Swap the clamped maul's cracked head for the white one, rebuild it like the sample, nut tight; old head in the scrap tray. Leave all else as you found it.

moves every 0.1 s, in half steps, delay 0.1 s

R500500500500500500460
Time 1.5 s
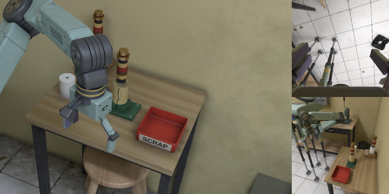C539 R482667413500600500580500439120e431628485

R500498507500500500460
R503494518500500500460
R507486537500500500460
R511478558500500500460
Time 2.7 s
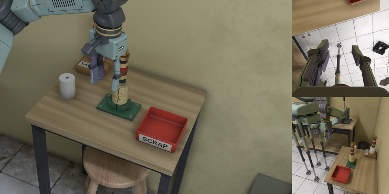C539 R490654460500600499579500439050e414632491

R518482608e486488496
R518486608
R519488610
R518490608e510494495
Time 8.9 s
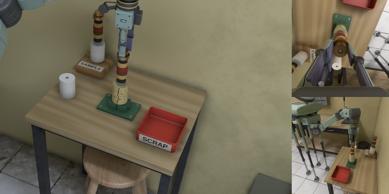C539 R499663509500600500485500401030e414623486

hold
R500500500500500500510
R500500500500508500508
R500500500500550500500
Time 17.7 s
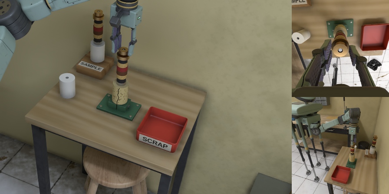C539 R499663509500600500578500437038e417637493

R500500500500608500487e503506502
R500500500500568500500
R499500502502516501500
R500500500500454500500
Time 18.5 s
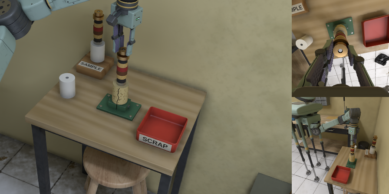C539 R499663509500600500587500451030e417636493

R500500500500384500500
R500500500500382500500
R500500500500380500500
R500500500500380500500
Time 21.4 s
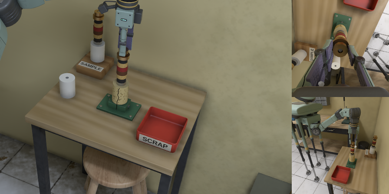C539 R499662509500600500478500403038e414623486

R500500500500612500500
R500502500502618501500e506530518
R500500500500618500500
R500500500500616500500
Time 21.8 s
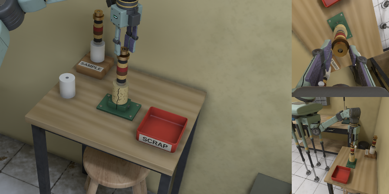C539 R499662509500600500413500451038e415629490

R500500500500616500500
R501500498500616500500
R500500500502618501500
R500502500502616501500
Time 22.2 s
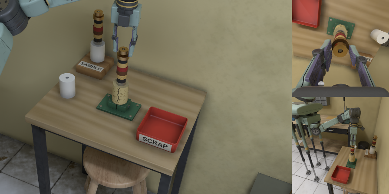C539 R499662509500600500407500537038e416634492

R500500500500618500500
R500500500500618500500
R500500500499616502500e503500499
R500500500501618503500
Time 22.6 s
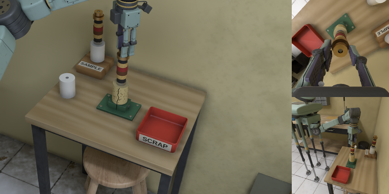C539 R499662509500600500469500595038e417636493

R500500500500618500500
R500502500500616500500e497494498
R502500501500618500500
R500498500500618500500
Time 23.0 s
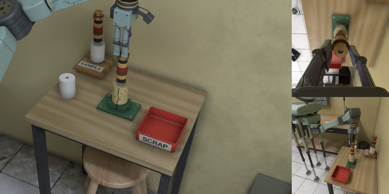C539 R499663509500600501553500585038e417636493

R500500500500620500500e500498500
R500502500500618500500e497492498
R500498500500616500500
R500500500500620500500e500500500
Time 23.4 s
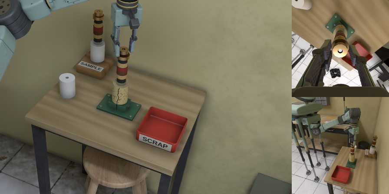C539 R499662509500600500599500512038e417636493

R500502500500618500500e499492497
R498500499502616501500
R500498500500616500500
R502500501499610502487
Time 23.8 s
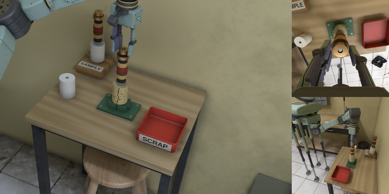C539 R499662509500600500571500430038e417637493

R500500500500566500500
R500502500500514500500
R499500502500454500500
R500500500500406500500
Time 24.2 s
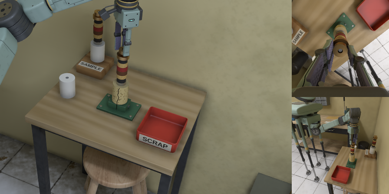C539 R499662509500600500544500410031e418638493

R500500500500388500500
R500500500500386500500
R500500500500382500492
R500500500500382500500
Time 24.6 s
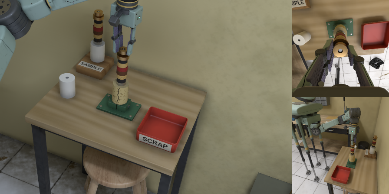C539 R499662509500600500593500462030e417635492

R500500500500382500500
R500500500500384500500
R500500500500384500500
R500500500500382500500
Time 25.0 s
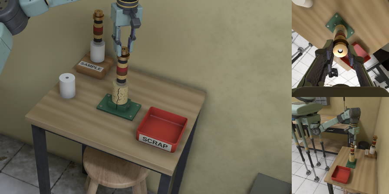C539 R499662509500600500582500557030e416630490

R500500500500382500500
R500500500500382500500e496488495
R500500500500384500500
R500500500500384500500e498498499
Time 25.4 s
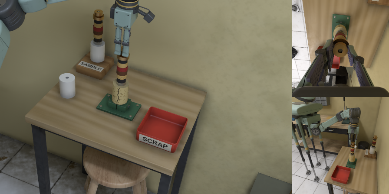C539 R499662509500600500508500600030e415626488

R500500500500380500500e499504502
R500500500500380500500e498500499
R500500500501384498500e499502502
R500500500500382500500
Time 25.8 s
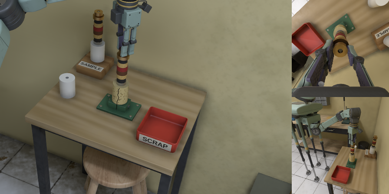C539 R499662509500600500427500569030e415627488

R500500500500384500500e500502500
R500500500500380500500
R500500500500380500500e501504503
R500500500500384500500e499504502
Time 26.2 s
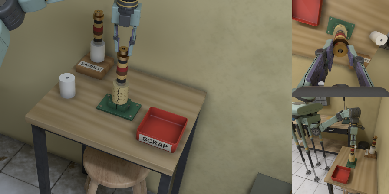C539 R499662509500600500401500487030e415626488

R500500500500382500500e500500500
R500500500500380500500e500500500
R500500500500384500500
R500500500500390500500
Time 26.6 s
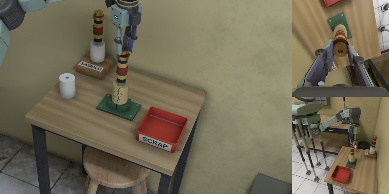C539 R499662509500600500447500415030e415625488

R500500500500432500500
R500500500500474500500
hold
hold
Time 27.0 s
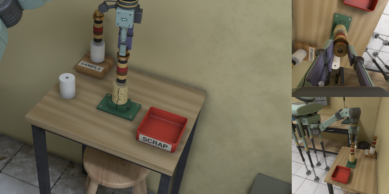C539 R499662509500600500486500401030e414623486

R500500500500500500510
R500500500500508500508
R500500500502550501500
R500500500502594501500
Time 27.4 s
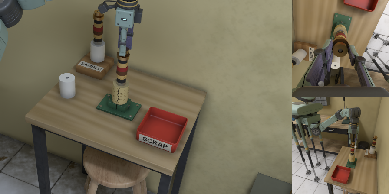C539 R499662509500600500480500402038e415624487

R500500500500614500500e506532518
R500500500500616500500
R500502500500616500500
R500500500500620500500
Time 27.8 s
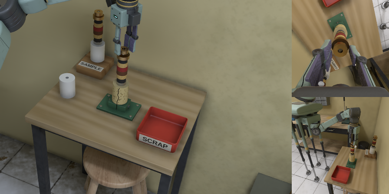C539 R499662509500600500413500450038e415630490

R500500500500618500500
R500500500502618501500
R501500498502620501500
R500500500499616502500
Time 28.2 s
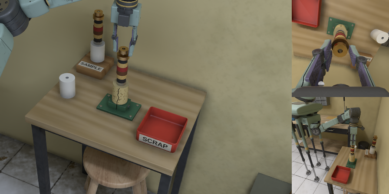C539 R499662509500600501407500536038e417634492

R499502502499618502500
R500502500500620500500e502500501
R501500498500620500500
R500498500500616500500
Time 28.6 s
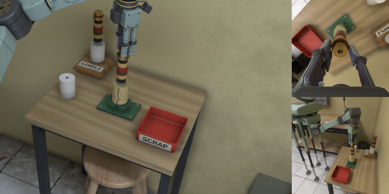C539 R499662509500600500470500595038e417636492

R500500500500618500500e498494499
R500500500500618500500
R500498500500616500500
R502502501500620500500e500500500
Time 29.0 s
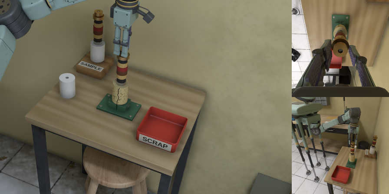C539 R499662509500600500554500584038e418637493

R502502501500618500500e496490495
R498498499500616500500
R498500499500618500500e499504502
R500502500500618500500e498494499
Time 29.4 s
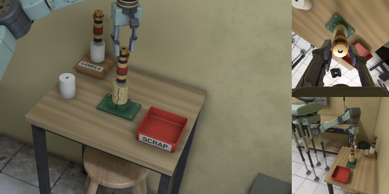C539 R499662509500600500599500510038e417636493

R500500500502618501500
R500498500500616500500
R500500500500616500500
R500500500500610500487
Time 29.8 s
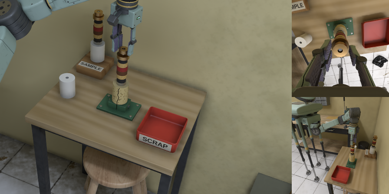C539 R499662509500600500571500430038e418638493

R500500500500570500500
R502500501500518500500
R500500500500458500500
R500500500500414500500
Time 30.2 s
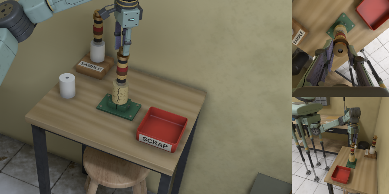C539 R499662509500600500542500409030e418639493

R500500500500394500500
R500500500500392500491
R500500500500392500500
R500500500500390500500
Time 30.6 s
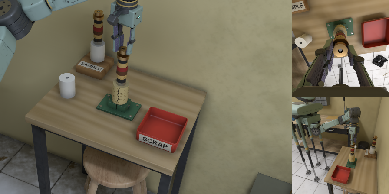C539 R499662509500600500593500464030e417635492

R500500500500390500500
R500500500500390500500
R500500500500392500500
R500500500500390500500
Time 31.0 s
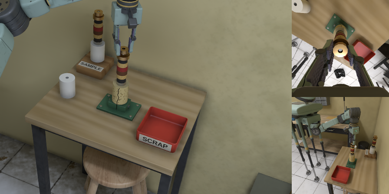C539 R499662509500600500589500545030e416631491

R500500500500392500500
R500500500500392500500
R500500500500394500500
R500500500500394500500
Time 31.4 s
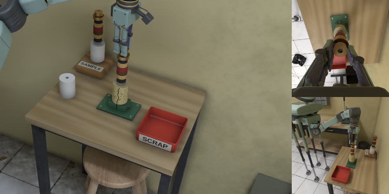C539 R499662509500600500529500596030e415627488

R500500500501392498500e497494498
R500500500501390498500
R500500500500390500500e501506503
R500500500500392500500
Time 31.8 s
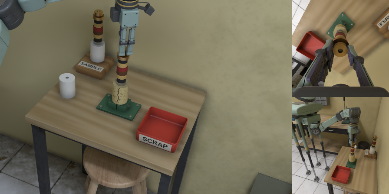C539 R499662509500600500450500586030e415626488

R500502500500392500500e501506503
R500500500500390500500
R500500500500394500500e501496498
R500500500500400500500e500506504
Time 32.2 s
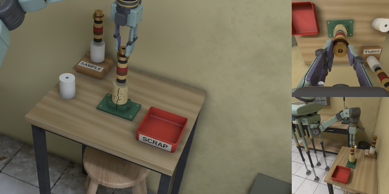C539 R499662509500600500403500523030e415626488

R500500500500436500500
hold
R501500498500496500500
hold
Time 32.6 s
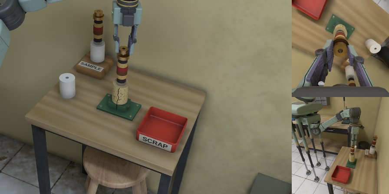C539 R499662509500600500401500485030e415626488

hold
R500500500
R500498500
R500494500
R500490500
R500490500
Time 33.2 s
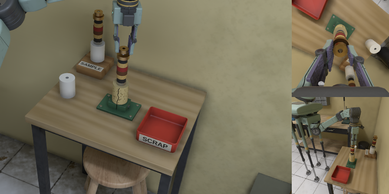C539 R499661509500600500401500484030e415626488

R500490500
R500492500
R500494500
hold
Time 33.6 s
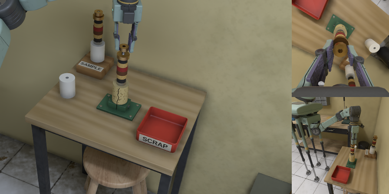C539 R499659509500600500401500485030e416625488

hold
hold
R500490500
R499478502500502500500
R492468505500514500500
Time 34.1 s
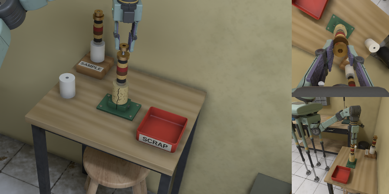C539 R499658509500600500401500485030e416624487

R486468510500528500500
R478484517500544500500
R473502521500558500500
R471518524500564500500
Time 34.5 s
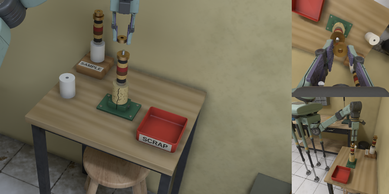C539 R495653511500600500401500511030e414625488

R471526524500564500500
R470532522500564500500
R469534523500564500500
R469536523500566500500
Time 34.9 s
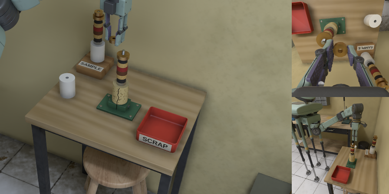C539 R489659516500600500417500556030e408631491

R469540523500566500500
R472542523500564500500
R472548523500566500500
R471556524502564501500e468532511
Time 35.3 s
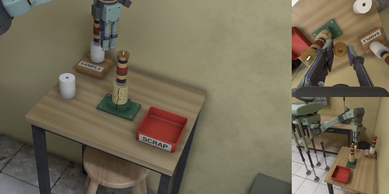C539 R482668521500600500454500589030e401638495

R469562523500564500500e465522507
R469574523499564502500
R470586522500562500500
R477596519500554500500
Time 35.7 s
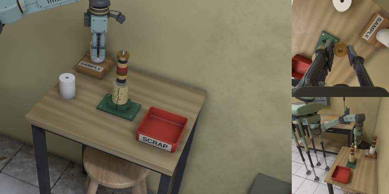C539 R476683526500600500500500600030e393646497

R481600516500544500500
R484602511500534500500
R489600507500524500500
R494588506500512500500
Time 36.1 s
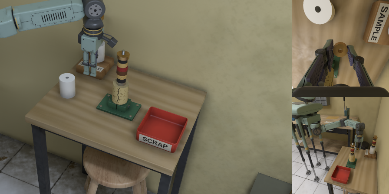C539 R472705530500600500531500595030e388658498

R498578503500506500500
R500554500
R498532499
R500518500
